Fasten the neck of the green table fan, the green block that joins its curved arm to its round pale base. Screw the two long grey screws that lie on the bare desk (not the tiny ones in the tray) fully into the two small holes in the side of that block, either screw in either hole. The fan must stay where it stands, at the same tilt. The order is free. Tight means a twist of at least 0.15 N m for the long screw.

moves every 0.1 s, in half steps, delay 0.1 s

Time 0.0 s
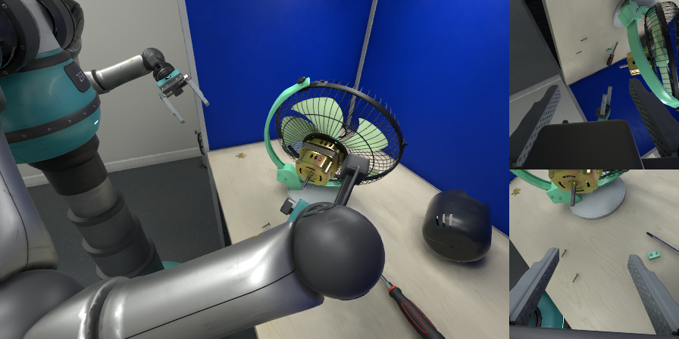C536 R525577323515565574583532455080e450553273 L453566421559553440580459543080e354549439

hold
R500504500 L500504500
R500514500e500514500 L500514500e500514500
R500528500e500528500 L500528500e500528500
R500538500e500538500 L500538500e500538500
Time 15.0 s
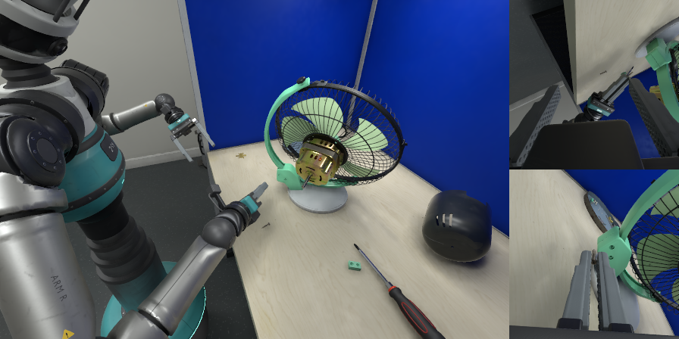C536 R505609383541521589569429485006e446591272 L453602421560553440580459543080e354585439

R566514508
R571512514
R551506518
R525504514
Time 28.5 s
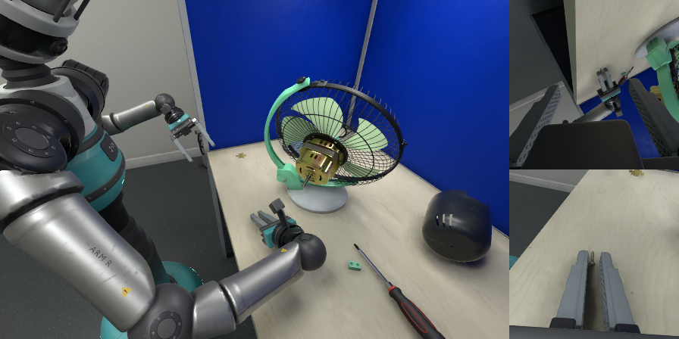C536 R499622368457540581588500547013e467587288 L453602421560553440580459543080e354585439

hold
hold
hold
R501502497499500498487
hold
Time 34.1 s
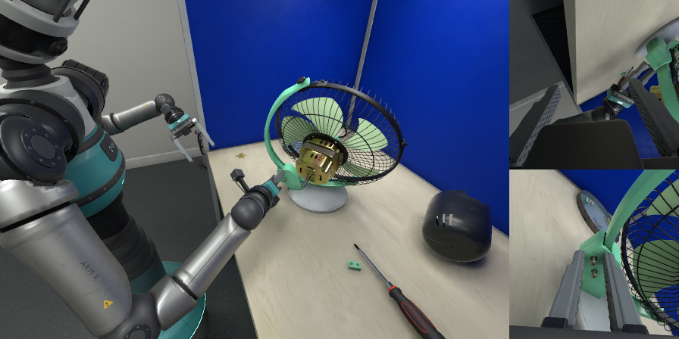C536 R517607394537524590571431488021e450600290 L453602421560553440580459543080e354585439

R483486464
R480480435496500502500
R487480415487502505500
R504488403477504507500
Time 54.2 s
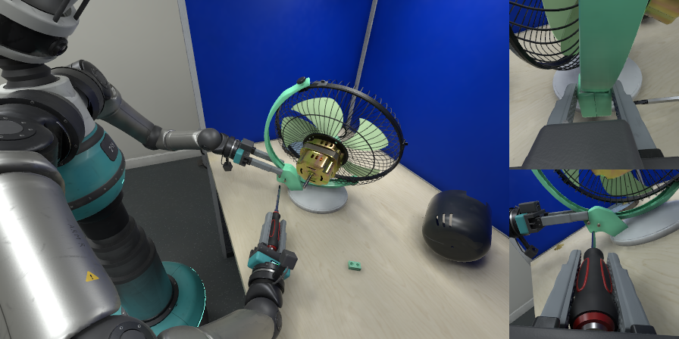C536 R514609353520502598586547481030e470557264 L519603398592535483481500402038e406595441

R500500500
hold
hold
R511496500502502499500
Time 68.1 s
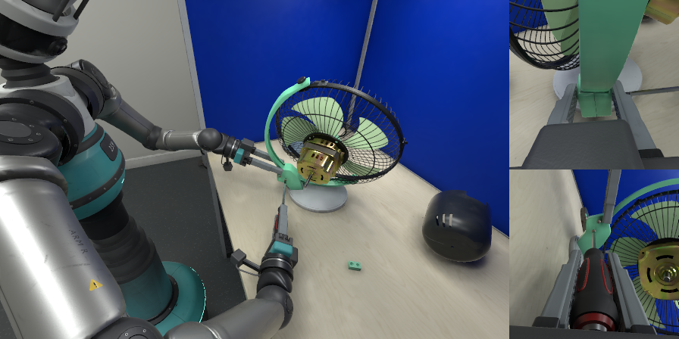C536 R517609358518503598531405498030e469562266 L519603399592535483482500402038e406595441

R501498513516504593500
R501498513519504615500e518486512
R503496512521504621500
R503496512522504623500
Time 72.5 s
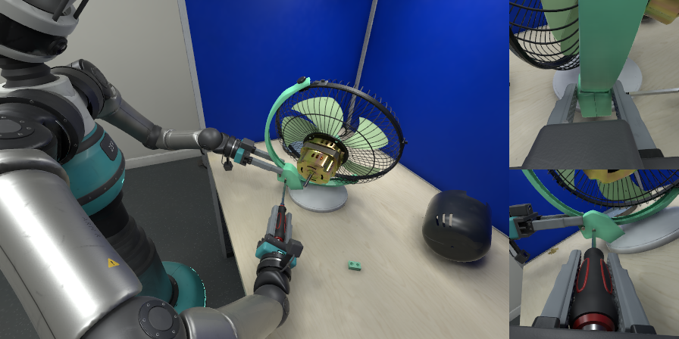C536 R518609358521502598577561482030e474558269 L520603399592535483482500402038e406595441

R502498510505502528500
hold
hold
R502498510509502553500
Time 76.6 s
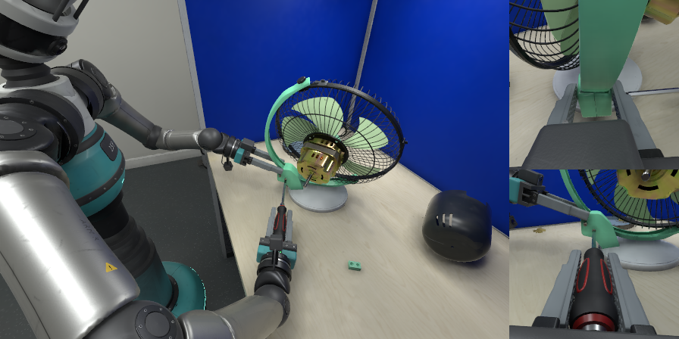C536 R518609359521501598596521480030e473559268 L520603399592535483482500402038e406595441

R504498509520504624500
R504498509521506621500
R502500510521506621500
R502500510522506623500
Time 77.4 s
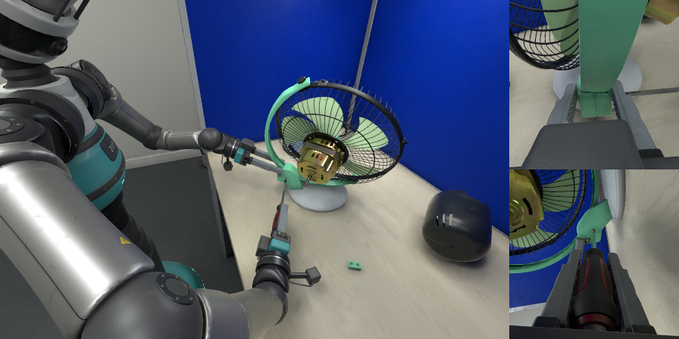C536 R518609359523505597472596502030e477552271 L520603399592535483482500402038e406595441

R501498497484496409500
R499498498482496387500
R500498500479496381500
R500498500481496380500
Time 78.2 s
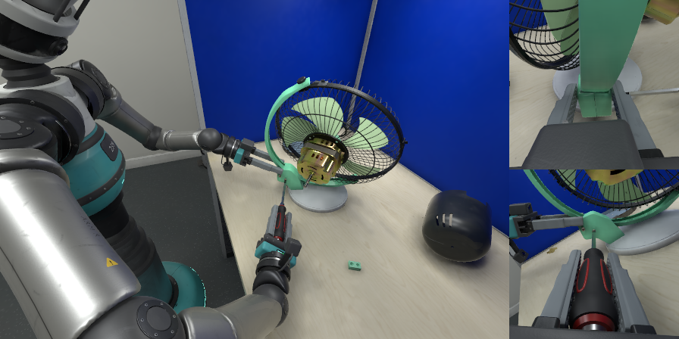C536 R518608358521502598593530479030e473558268 L519603399592535484483500402038e406596441

R498500501479494381500
R498500501479494381500
R498500501480496389500
R497500499489498431500
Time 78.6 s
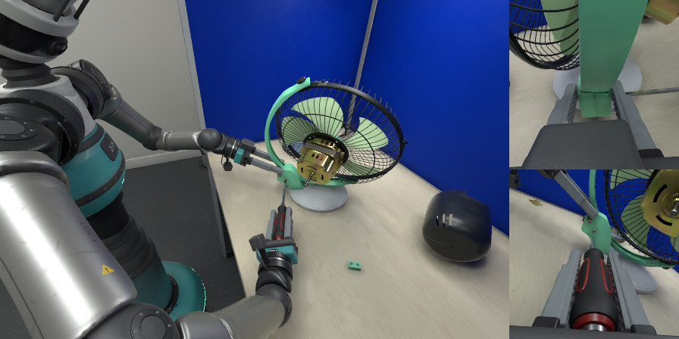C536 R518608358519502598587453484030e472559267 L519603399592535484483500402038e406596441

R500500500496498476500
hold
hold
R498500501491498452500
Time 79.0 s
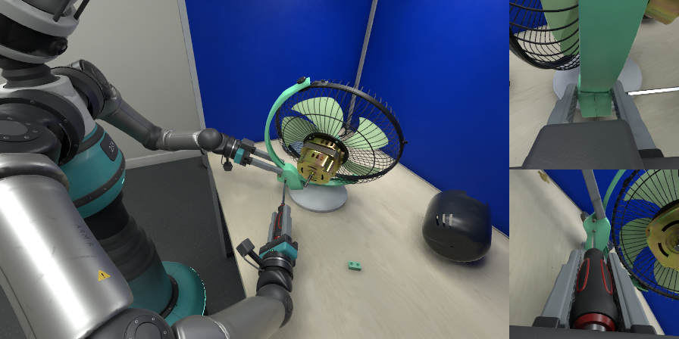C536 R517608358518502598569428489030e471560267 L519603399592535484483500402038e406596441

R498500501484496409500
R500500500489498431500
R500500500
hold
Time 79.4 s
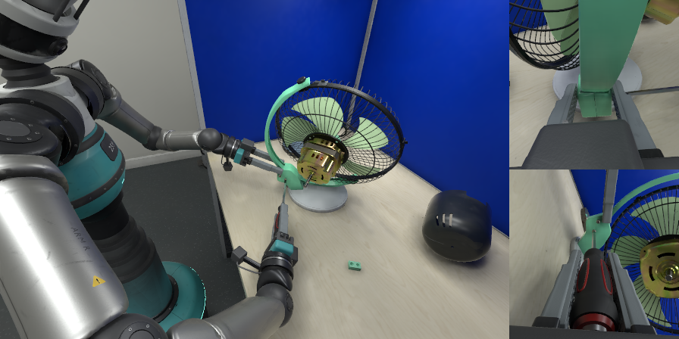C536 R517609358518503598533406497030e470562266 L519603399592535484483500402038e406596441

hold
R501500502500500500500
R502500504
R501500508
R503500512501500508500
R501498513508502551500
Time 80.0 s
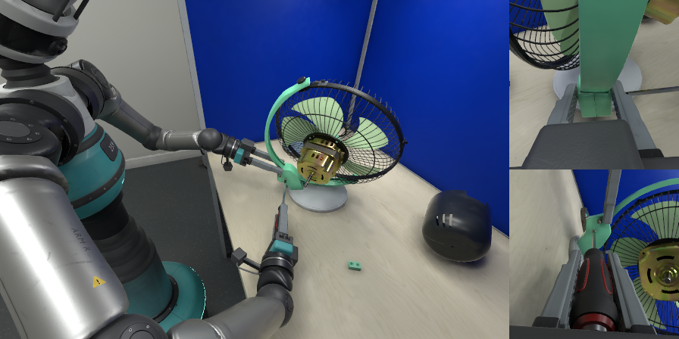C536 R517609358517503598531405498030e470562266 L519603399592535484483500402038e406596441

R501498513515504595500
R500498511519504615500
R502498510521504621500
R502498510522504623500
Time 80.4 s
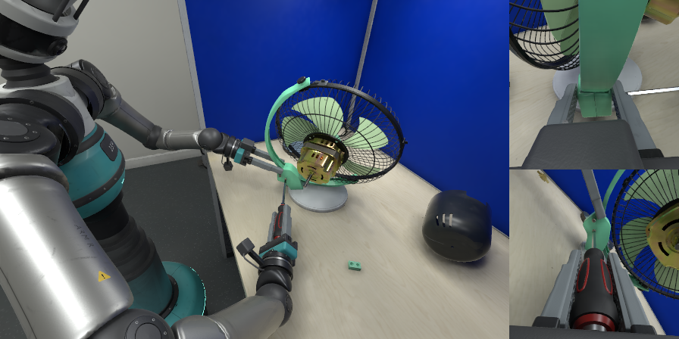C536 R518609359519502598583446485030e472560268 L520603399592535483482500402038e406595441

R502498510521504621500
R502498510521504621500
R502498510521504621500
R502498510522504623500
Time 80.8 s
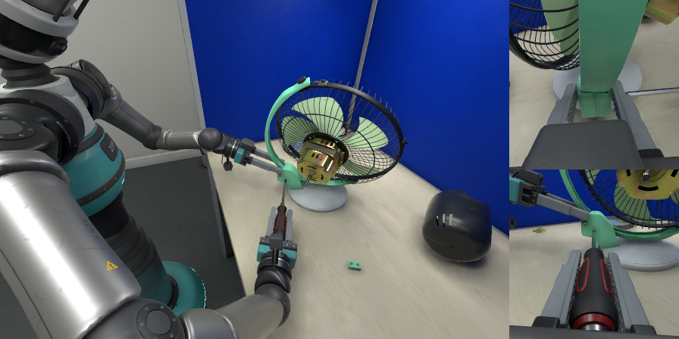C536 R518609359521501598596521480030e473558268 L520603399592535483482500402038e406595441

R502498510520504624500e515482511
R502498510520504622500e515482511
R502500510521506621500e509488507
R502500510521506621500e507494506
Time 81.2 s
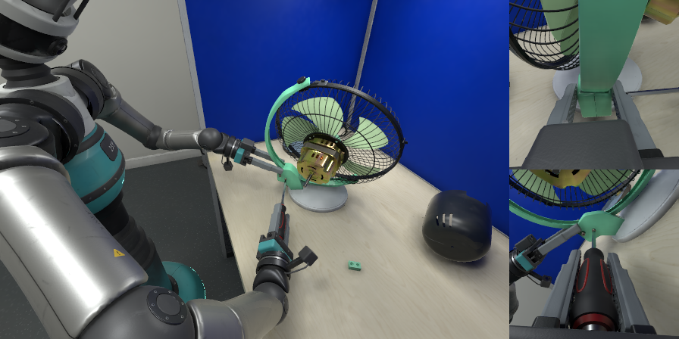C536 R518609359522503597533594489030e476555270 L520603399592535483482500402038e406595441

R501500508520504613500e510486509
R501498502512504573500
R499498498502502521500
R500498496493498457500
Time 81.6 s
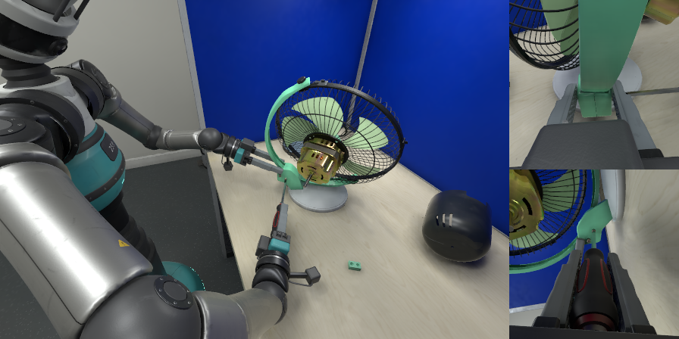C536 R518609359523505597472596502030e477553271 L520603399592535483482500402038e406595441

R499498498486496408500
R499498498482496387500
R500496500480496383500
R500498500480496383500
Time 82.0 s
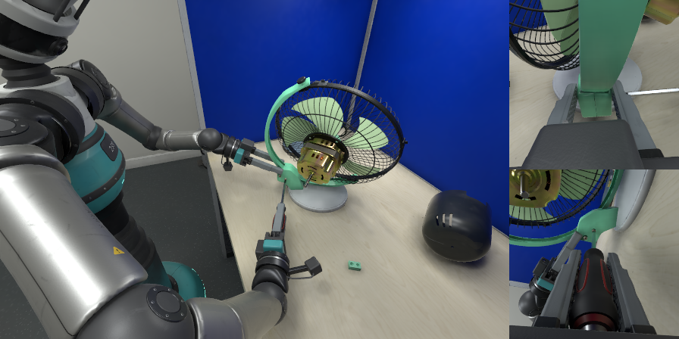C536 R518609358523503597525596491030e475555269 L519603399592535484483500402038e406596441

R498498501481496380500
R497498499481496380500
R497498499479496381500
R498498501480496383500e497506499
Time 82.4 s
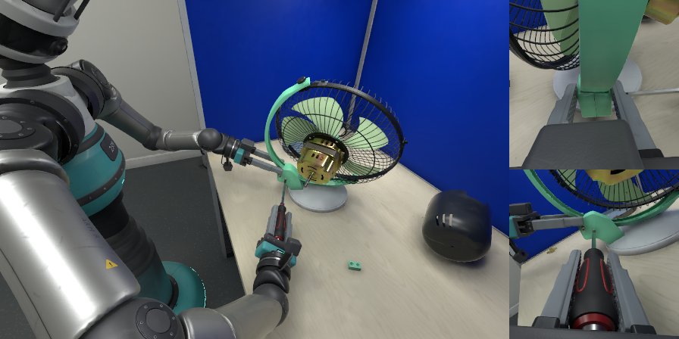C536 R518608358521502598590540480030e473558268 L519603399592535484483500402038e406596441

R498500501480494383500
R500500500479494381500
R497500499479496381500
R498502501481496380500
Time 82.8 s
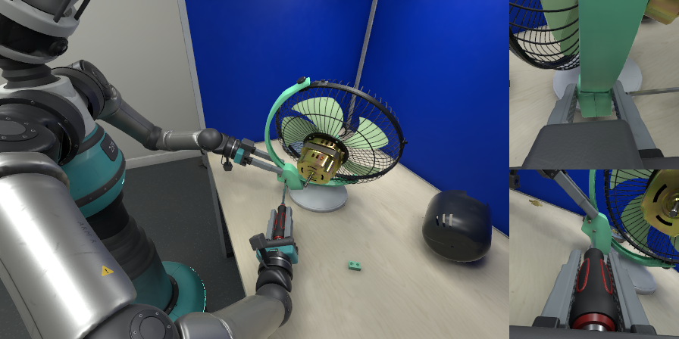C536 R518608359519502598587453485030e472560267 L519603399592535484483500402038e406596441

R498502501480496389500
R499500503487498432500
R502500504496498476500
R503500507500500496500
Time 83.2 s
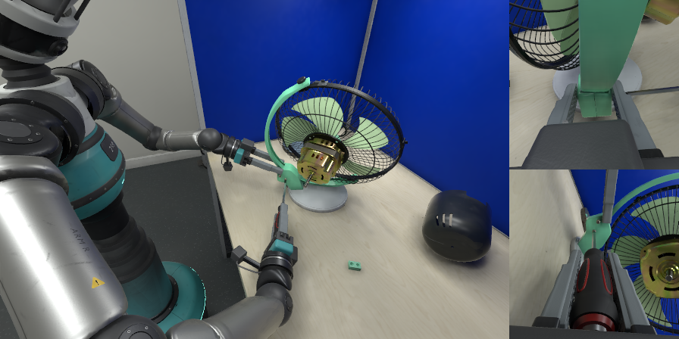C536 R517609359518504598533406497030e470562266 L519603399592535484483500402038e406596441

R503500512501500508500
R501498513508502551500
R501498513515504595500
R500498511520504617500
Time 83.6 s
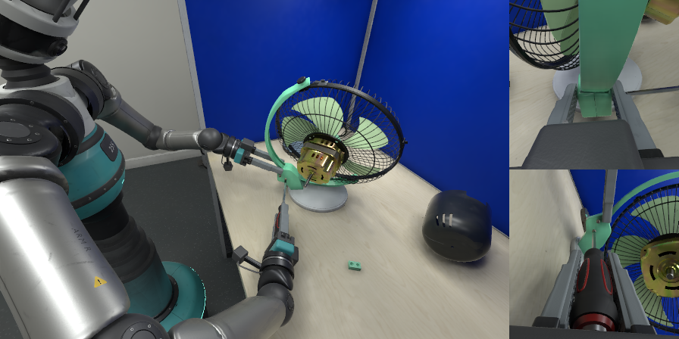C536 R518609359518503598544410495030e470562267 L520603399592535483482500402038e406595441

R502498510522504623500
R502496510522504623500
R502496510520504624500
R502496510522504623500
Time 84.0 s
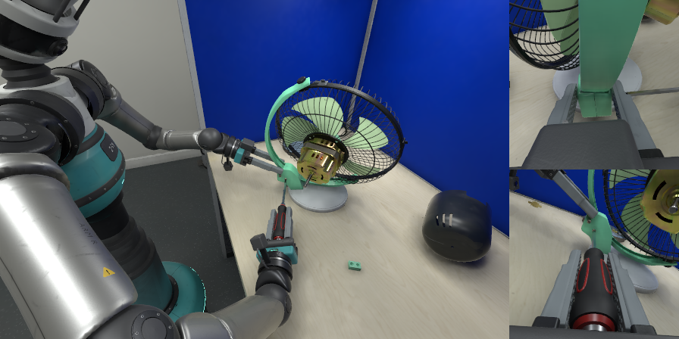C536 R518609359520501598595476481030e472560268 L520603399592535483482500402038e406595441

R502498510522504623500
R502498510522504623500
R502498510520504613500
R502498510512504573500
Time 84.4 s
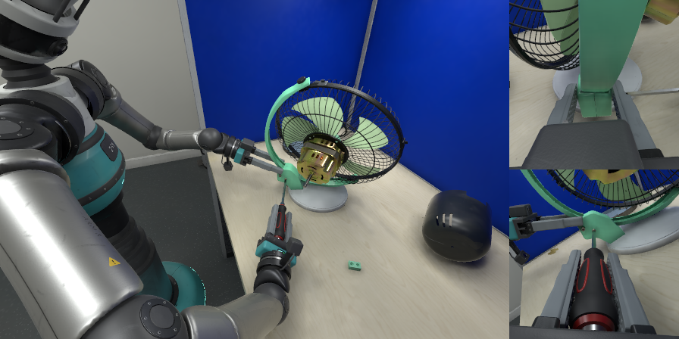C536 R518609359522502598577561482030e474557269 L520603399592535483482500402038e406595441

R502498510506502530500
hold
hold
R502498510508502551500
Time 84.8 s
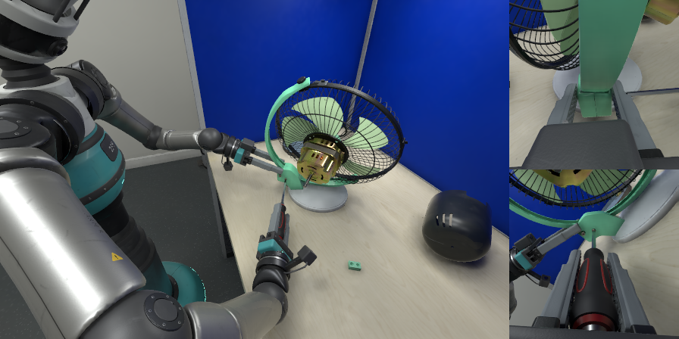C536 R518609359522502597554583486030e475556269 L520603399592535483482500402038e406595441

R502498510518504601500
R502498510521506619500
R502500510520504613500e504494505
R504498509513504575500
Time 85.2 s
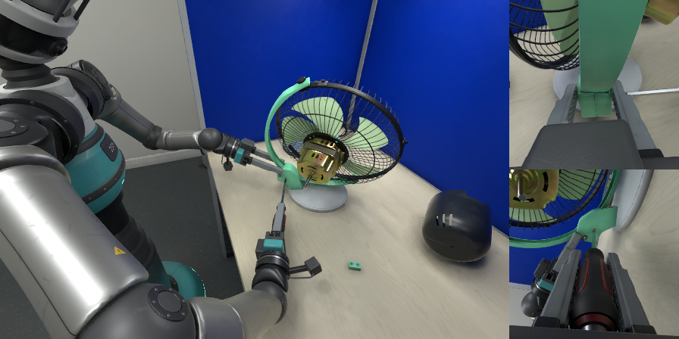C536 R518609359523504597501600496030e476554270 L520603399592535483482500402038e406595441

R502498510506502530500
hold
hold
R502498504
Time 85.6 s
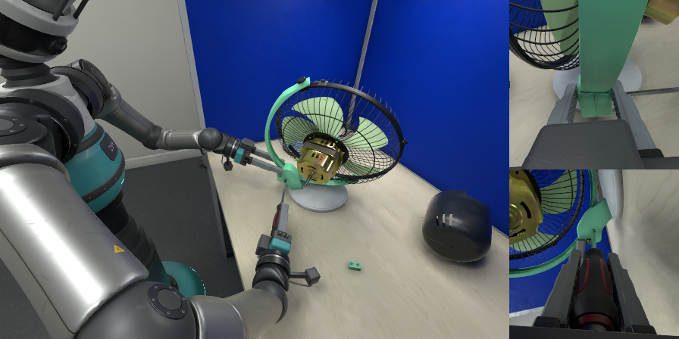C536 R518609359523505597470595502030e476554270 L520603399592535483482500402038e406595441

R500498500500500494500
R500496500492500454500
R500496500484498409500
R500496500482496387500
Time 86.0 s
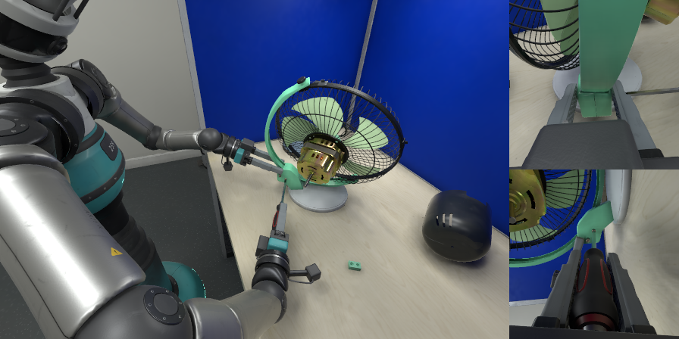C536 R518609359523505597493600497030e475554269 L520603399592535484482500402038e406595441

R500498500482496382500
R498498501481496380500
R498496501479496381500
R498498501480496383500
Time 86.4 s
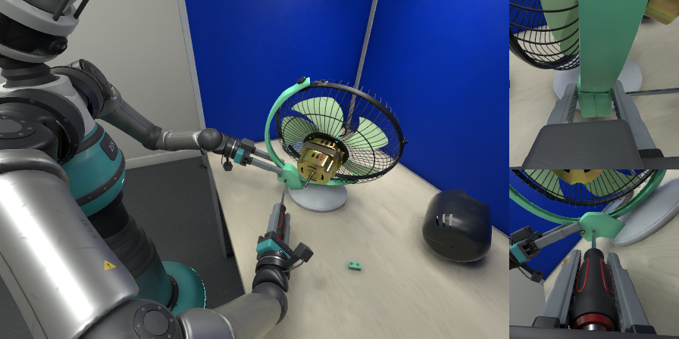C536 R518608359522502597571568482030e473558268 L519603399592535484483500402038e406595441

R498498501482494382500
R499500503481494380500
R499500503479496381500
R498500501479496381500
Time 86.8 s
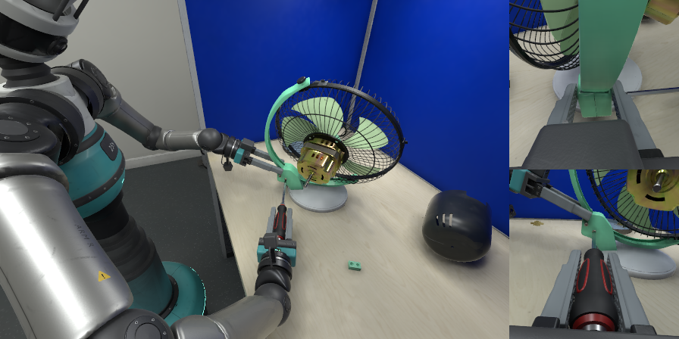C536 R518608359520501598597485481030e471561267 L519603399592535484483500402038e406595441

R499500503479496381500
R499500503479496381500e499500498
R501500502481496391500e507490501
R502500504489498431500
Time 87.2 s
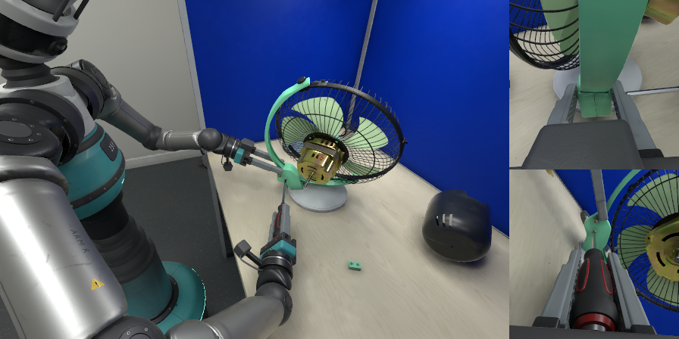C536 R517608359518503598550413494030e469562266 L519603399592535484483500402038e406596441

R502500506496500476500
R502500510
R503498514501500508500
R502498514508502551500
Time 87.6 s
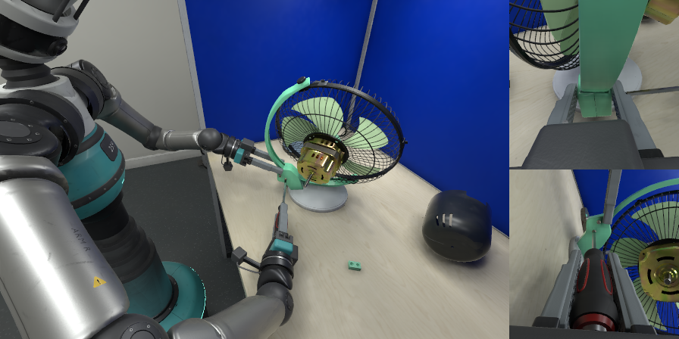C536 R517609359517503598531405498030e470562267 L520603399592535484482500402038e406596441

R502498514516504597500
R501498513521504619500
R503498512521504621500
R503498512521504621500
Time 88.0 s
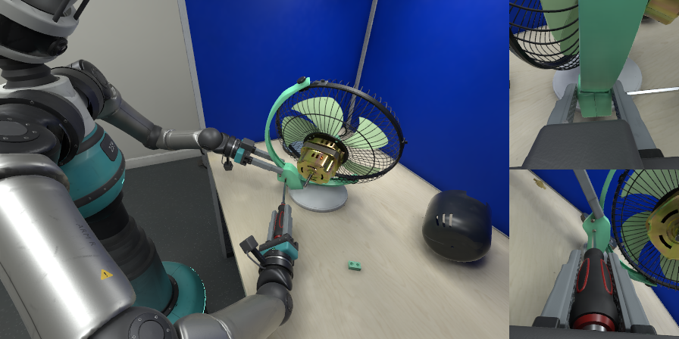C536 R518609359518502598583446485030e472561268 L520603400592535483482500402038e406595442

R501498513522504623500
R503496512520504624500
R503496512520504624500
R503498512522506623500
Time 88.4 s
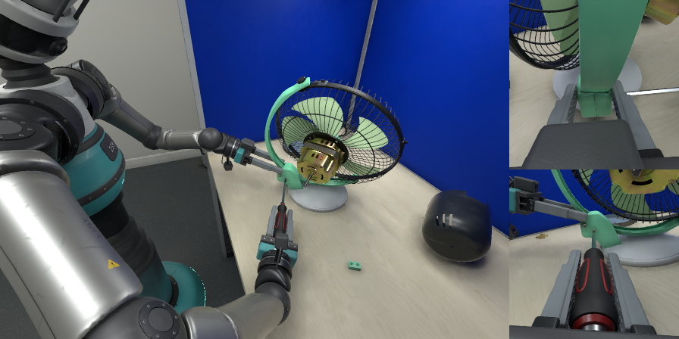C536 R518608359521502598593531480030e474558269 L520603400592535483482500402038e406595442

R501500513522506623500
R503498512522504623500
R503498512522504623500
R500498511522506623500e517480515
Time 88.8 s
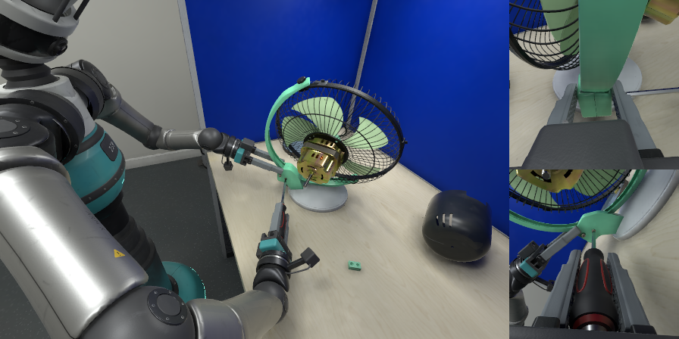C536 R518609359523503597523597491030e476555270 L520603400592535483482500402038e406595442

R502498510519506615500
R502498504513502575500
R499498498505500522500
R499498498494500459500
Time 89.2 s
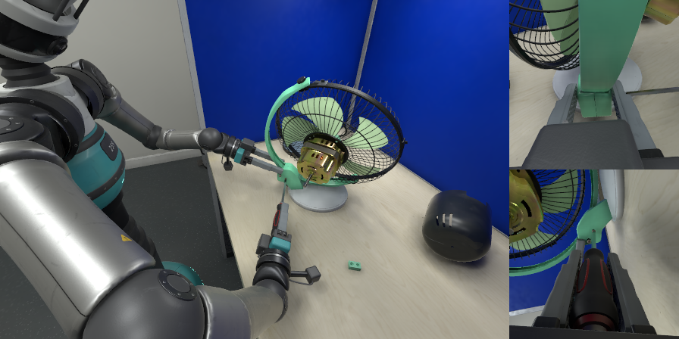C536 R518609359523505597472596501030e478552271 L520603399592535484482500402038e406595441

R499498498487498410500
R500498500482496387500
R500496500479496381500
R500496500479496381500
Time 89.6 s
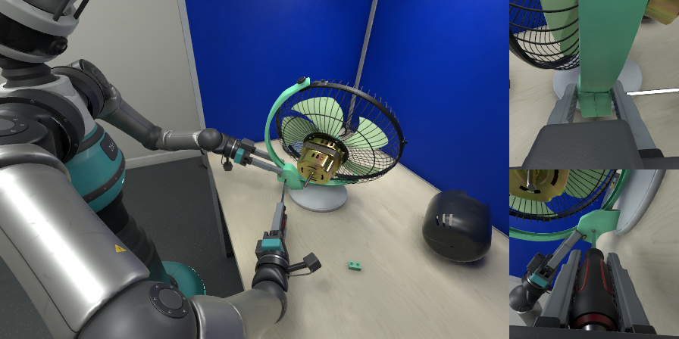C536 R518609359523503597535593489030e476554270 L519603399592535484483500401038e406595441

R498498501482496382500
R498498501482494382500
R498498501479496381500
R498498501479496381500e497508499
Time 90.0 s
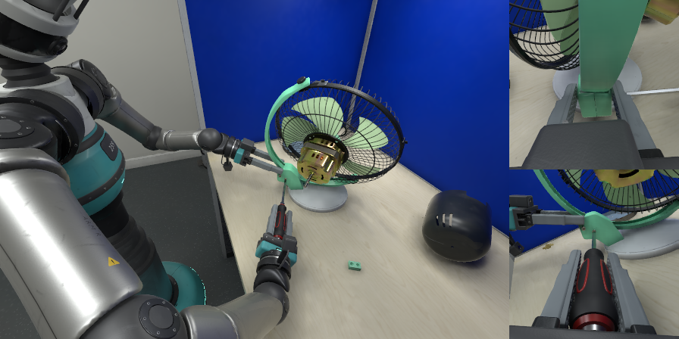C536 R518608359521502598596518479030e473558268 L519603399592535484483500401038e406595441

R498500501480496383500
R498500501479494381500
R498500501480496389500
R500500500489498431500
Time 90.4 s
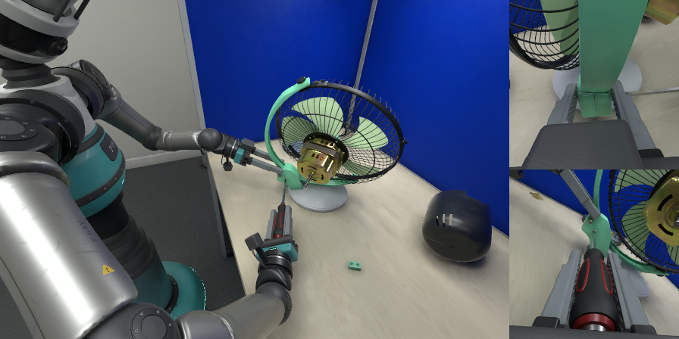C536 R518608359518502598582444486030e472559268 L519603399592535484483500401038e406596441

R500500500496498474500
R501500502500500496500
hold
hold
